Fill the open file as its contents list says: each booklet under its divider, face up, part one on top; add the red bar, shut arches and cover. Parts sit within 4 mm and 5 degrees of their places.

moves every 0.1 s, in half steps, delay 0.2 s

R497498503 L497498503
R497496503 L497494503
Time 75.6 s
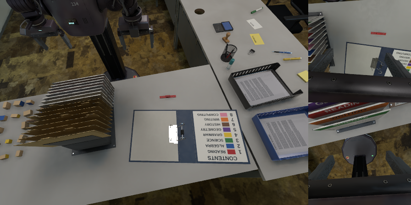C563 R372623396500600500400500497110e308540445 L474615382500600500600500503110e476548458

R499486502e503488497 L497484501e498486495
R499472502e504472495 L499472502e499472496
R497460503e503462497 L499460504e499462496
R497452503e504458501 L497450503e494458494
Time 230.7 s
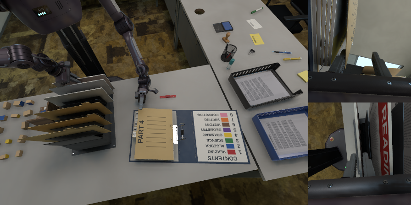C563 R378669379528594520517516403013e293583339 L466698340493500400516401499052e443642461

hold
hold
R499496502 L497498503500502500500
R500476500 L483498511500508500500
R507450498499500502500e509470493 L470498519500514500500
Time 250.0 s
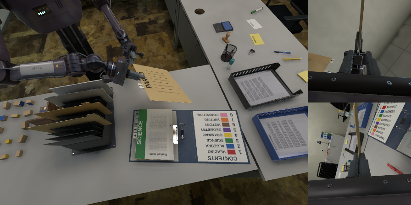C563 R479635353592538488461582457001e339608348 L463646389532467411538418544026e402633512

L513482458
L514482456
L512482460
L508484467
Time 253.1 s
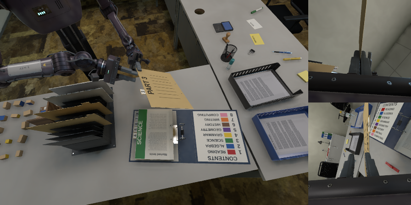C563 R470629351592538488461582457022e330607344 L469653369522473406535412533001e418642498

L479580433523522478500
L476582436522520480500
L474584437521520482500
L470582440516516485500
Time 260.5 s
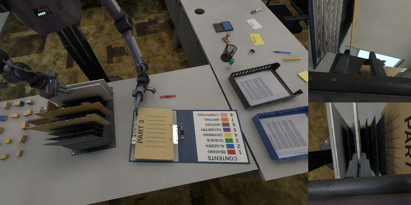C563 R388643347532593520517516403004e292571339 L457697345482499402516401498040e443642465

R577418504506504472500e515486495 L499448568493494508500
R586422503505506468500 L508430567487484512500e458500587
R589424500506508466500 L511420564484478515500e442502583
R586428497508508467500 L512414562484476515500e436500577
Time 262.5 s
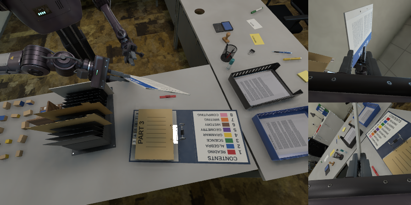C563 R470616339590543499468564430004e331590338 L463646389531468411539418543026e402633512

R532562548524522492500e531556526
R523562553522520491500e526558528
R515550548518516492500
R506534536513510494500 L497498501
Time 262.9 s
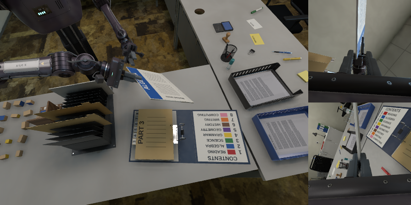C563 R478630348591540490461578450004e338601344 L463646389531468411539418543026e402633512

R501514520
hold
R497498501501500498500
hold
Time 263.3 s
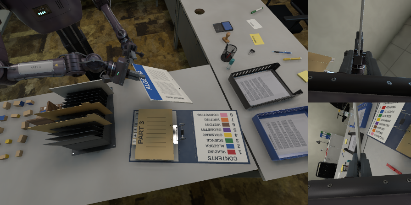C563 R479635353592538488461581457004e339606346 L463646389531468411539418543026e402633512

hold
hold
R496496501 L496498501
R494494500 L494500500
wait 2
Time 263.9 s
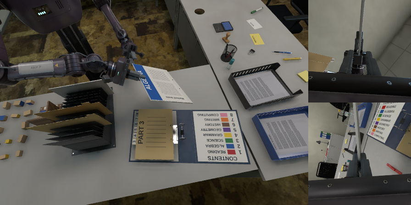C563 R479635353592538488461581457004e339606346 L462646389531468411539418543026e402633512

hold
L504492484
L510484467
L511480457
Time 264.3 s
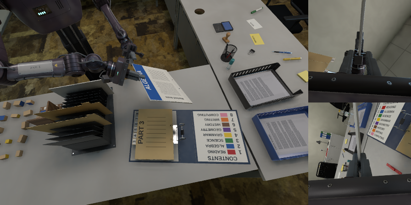C563 R479634353592538488461581457004e339606346 L463645387531468411539418543026e402634511

L513482453
L511482457
L510484467
L504492484
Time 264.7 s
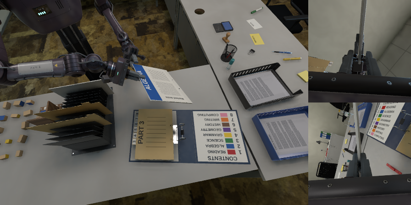C563 R479634353592538488461581457004e339606346 L467641377531468411539419543026e406639505

hold
hold
L496496501500498500474
hold
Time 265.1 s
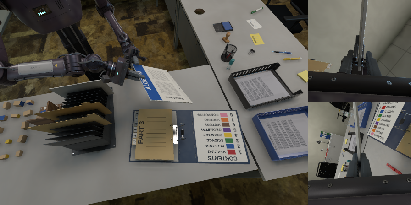C563 R479634353592538488461581457004e339606346 L467641376531468411539418543026e407639503

L497498501
hold
hold
hold
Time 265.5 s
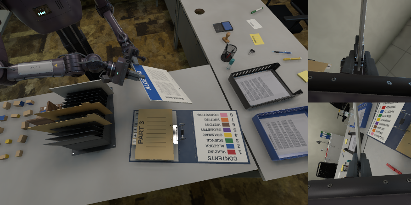C563 R479634353592538488461581457004e339606346 L467641376532468411539419543005e406640503

R497498501500500500518
hold
hold
hold
hold
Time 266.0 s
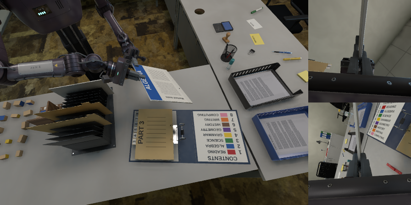C563 R479634353592538488461581457014e339606346 L467641376532469411539419543004e406640503

hold
R493498502
R485494499 L502500501
R476488496 L509504503
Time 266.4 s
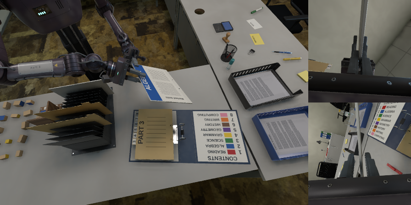C563 R478634353592538488461581457022e339606346 L467641376532469411539419543004e406639503

R466480494 L516508504
R460476494 L516512502499502497500
R465480496e472488488 L506528483503506491500
R477488498 L493546461512512485500
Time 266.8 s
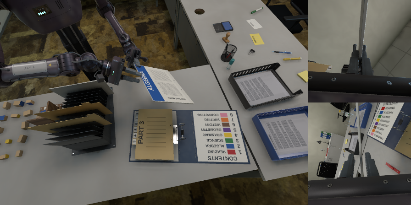C563 R471630351592538488461581457022e333605344 L471645376531469410539418542004e409640502

R490492498 L482562443517516483500
L479576435520520480500
L478580432521522478500
L478578432521520478500e563508438
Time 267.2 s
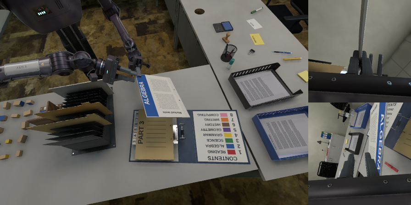C563 R470629351592538488461581457022e330604343 L468660363514479403532409525004e422642496

L475580434521518478500e554506432
L472582437520518480500e550502427
L470582442516516485500e537502422
L470576449511510487500
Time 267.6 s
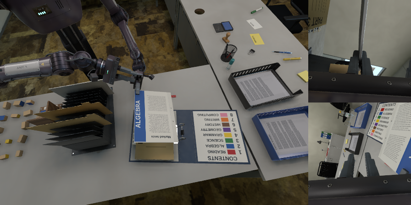C563 R470629351592538488461581457022e330604343 L463676350499492400522403507004e434643482

L471560462505506491500
L477540477
L484520490
hold
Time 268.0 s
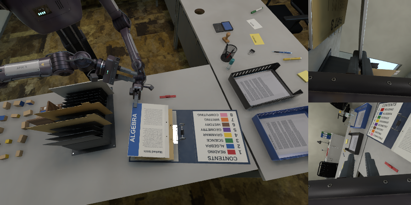C563 R470629351592538488461581457022e330604343 L458691340493499400517401500004e437644469

hold
hold
hold
hold
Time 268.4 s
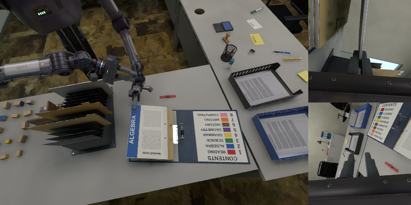C563 R470629351592538488461581457022e330604343 L457691340493499400517401500004e437644468

R497500501 L499494502
hold
L499496502
hold
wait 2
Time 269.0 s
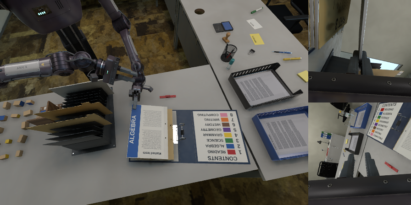C563 R470629351592538488461581457022e330604343 L458691340493499400517401500004e437644468

R493494489496494501491 L510496502
R487490476491484501500 L523498500
R481488463486476503500 L530498500
R475488457483470505500 L525500501
R467488456483468507500 L519502500499498497500
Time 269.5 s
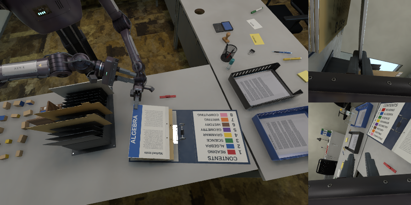C563 R468628346592539496465578448022e328601341 L462691340493499400517401500004e439643466

R462488459483466507500 L510508502
R456488463484466509500e486450484 L504510501
R451490465483468511500 L499512502
R446492466483470513500 L497518503
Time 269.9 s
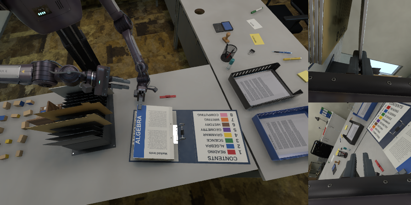C563 R460626337589544513476568431013e323592337 L466694340494499400516401500004e441642464

R439496469482470515500 L497520501
R433494474481470517500 L497512501
R426496475481470519500
R420496480481472519500
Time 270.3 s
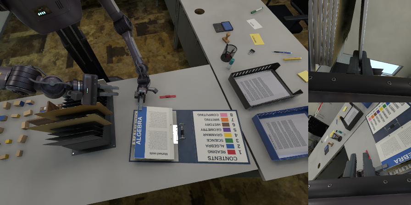C563 R450625330581554524486558419013e320581335 L465698340494499400516401500004e441642460

R415496482480474520500e486444497
R410496485482474521500e485444499
R405496485481476523500e486446503
R402500488479476524500e483450505
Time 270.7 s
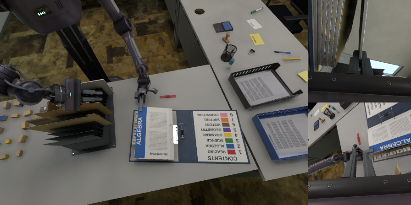C563 R430624324564570531498542409013e315570335 L465698340494499400516401500004e441642460

R400502489479476524500e481454506
R397508491479478524500e480460508
R396514494479478524500e476468508
R399530498479480524500e474480508
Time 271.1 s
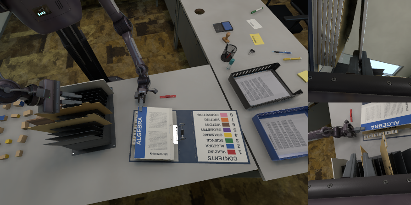C563 R408625321545585528508528404013e308560336 L465698340494499400516401500004e441642460

R408546501482484521500e472490507
R439550505488490515500
R469544508493494508500
R489526507
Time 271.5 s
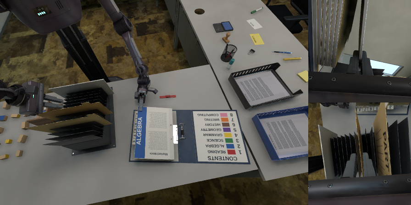C563 R390632321530593522516518403013e301558338 L465698340494499400516401500004e441642460

R499508504
hold
hold
hold
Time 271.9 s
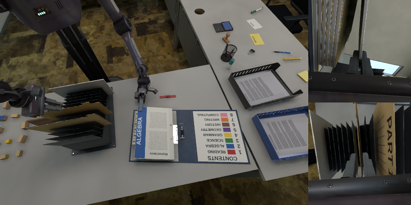C563 R388637321528594520517516403013e301559338 L465698340494499400516401500004e441642460

hold
hold
hold
R501498504
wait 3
R498514506 L499496502498500499532
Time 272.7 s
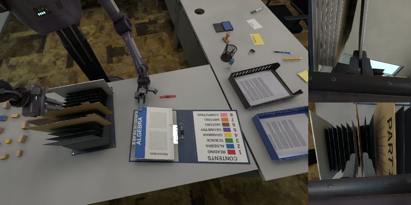C563 R389637321528594520517516403013e301559338 L465698340494499400516401500004e441642460

R497530508
R497538509
R497538509
R497536509
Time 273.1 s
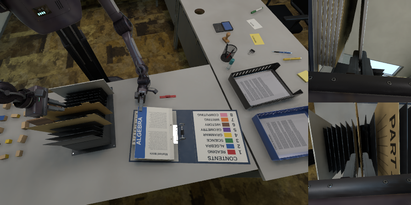C563 R388643322528594520517516403013e301561337 L465698340494499400516401500012e441642460

R497532508
R500516506
R499504504
hold
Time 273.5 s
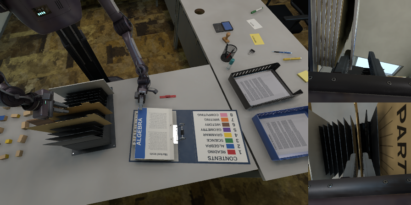C563 R388649323528594520517516403013e301565337 L465698340494499400516401500036e441642460

R499498502500500500487
hold
hold
hold
R499494502 L496496505500502500500
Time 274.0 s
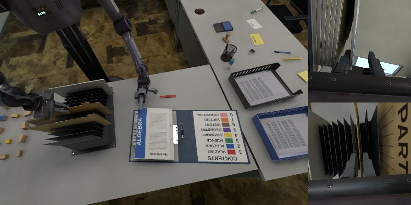C563 R388649323528594520517516403001e301565337 L465698340494499400516401500036e441642460

R502474501 L483496511500508500500
R509448499501500498500 L470498519500514500500
R523424500501500496500e515468501 L459498526498518499500
R540408502501502492500e523464502 L456494533497520501490
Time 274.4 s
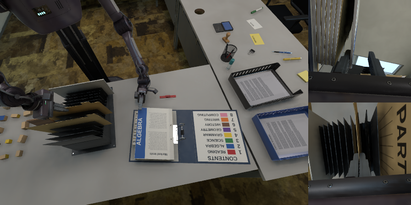C563 R389644323528594521517516403001e301563337 L462698342489499401516401499036e442642462

R557406501502502490500 L470482547
R570412502503502486500 L486468561497504503500
R580418503504502484500 L500448566493494508500
R583422505502504482500 L508430567487484512500
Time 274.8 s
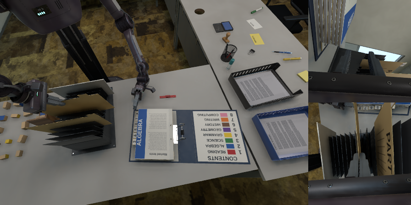C563 R401624323536591522517516403001e306556337 L456694351480497402517401499028e443641473

R585422505502504477500 L510420565484478515500
R582420504502504475500 L511414564483476517500
R578416503503506474500e527490501 L512412562481476517500
R572412500503508469500e516492502 L514414562481476517500e422494557
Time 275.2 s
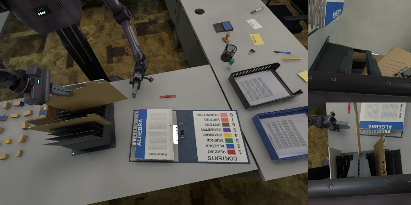C563 R420607323550584522517516403001e315553337 L458678365495486401527404512026e432641493

R566410500501512467500 L514414562481476519500
R559416500503514467500 L511416564482474519500
R555436501507520469500 L512418562483476517500
R552462502512524472500 L511424557484478515500
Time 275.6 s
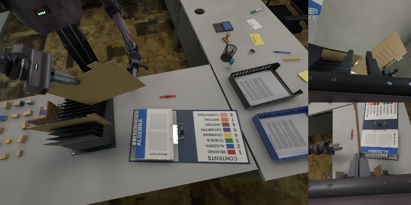C563 R435588323570569519513515402001e316553337 L460659379516474405535411530026e414638506

R554494504514526478500 L509440546487482512500
R556520505517528483500 L506460532491486507500
R558540510522528487500 L503480516494494504500
R557554514523528489500
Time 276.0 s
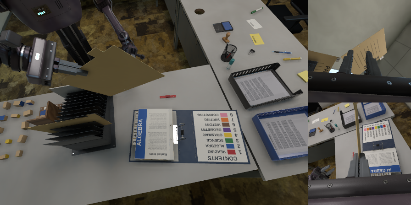C563 R447586324583555510496524403001e317562336 L462646389531468410538418542026e401634511

R555564518524528492500e532548499
R551566523524528492500e534548500
R549568528524526492500e535554504 L499498504
R546572531526526492500e538556507
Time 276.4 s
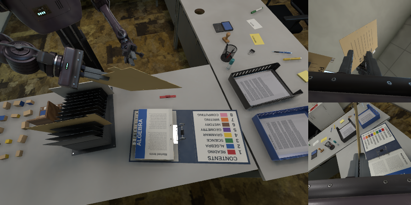C563 R460599327588548501478542412001e324573335 L463646389531468411539419543026e400634511

R544574537528524493500
R542572543528524493500
R537570550529522491500
R533568555529522489500
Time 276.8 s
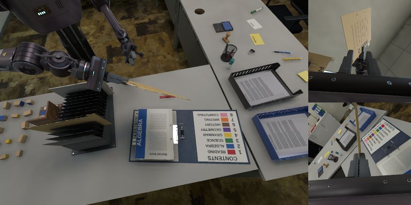C563 R469614334589544495467559426001e332586337 L463646389531467411539419543026e400633511

R529566561529520489500e529560525
R524558564527518491500
R514544554520514490500
R507530541515510493500
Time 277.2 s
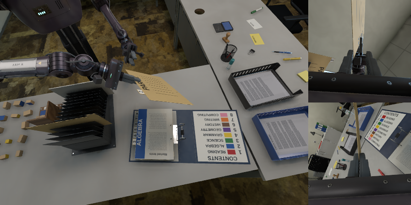C563 R477630348591539489461577450001e338599343 L463646389531467411539419543026e400633511

R501512522
R498502506503500499500
hold
hold
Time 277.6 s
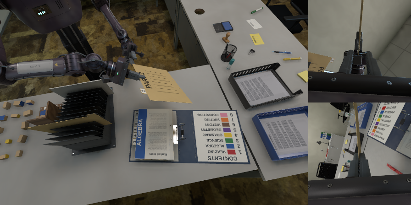C563 R479635353592538488461581457001e339604346 L463646390531467411539419543026e400633511

R497496501
hold
L496498501
R496496501
L496500501
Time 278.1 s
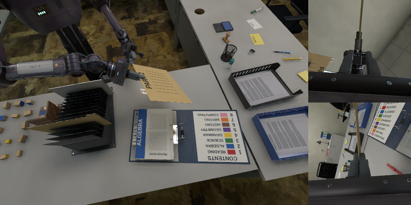C563 R479635353592538488461581457001e339604346 L463646389531467411539419543026e400633511

hold
hold
hold
L504490484
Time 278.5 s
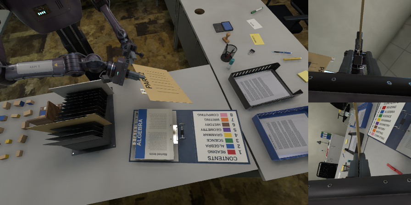C563 R479634353592538488461581457001e339604346 L462646389531467411539419543026e400633511

L510484467
L511482457
L513482453500498500500
L513482458
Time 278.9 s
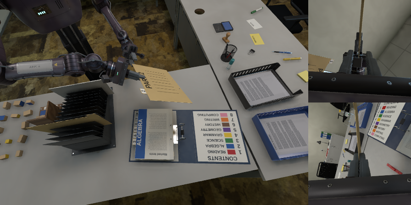C563 R479634353592538488461581457001e339604346 L465643382531467411539419543026e403636507

L510484467
L502492484
hold
L497498501
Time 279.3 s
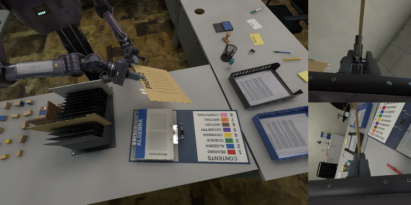C563 R479634353592538488461581457001e339604345 L467641376532467411538419544026e405640502

L497498501500500500474
L497498501
hold
hold
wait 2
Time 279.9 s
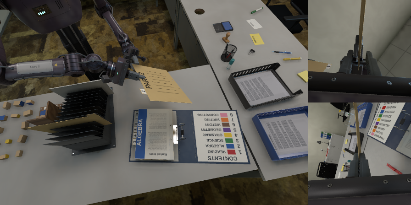C563 R479634353592538488461581457001e339604345 L467641376532467411539419544026e405640502

hold
hold
hold
hold
